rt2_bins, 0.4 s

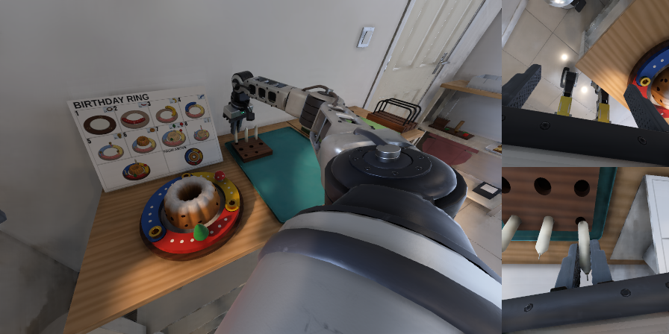R 524 -560 97, 29 -6 -96, 19 98 0, 14. L 465 91 235, 0 0 -100, 0 -100 0, 110. Base. Head -54 40. Camera 90 -69 438, 45 -62 -64, -81 -58 0

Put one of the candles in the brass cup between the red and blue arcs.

0 113 189 159 128 128 128 234 128 128 128 128 128 128 0 128 128 128 128 128
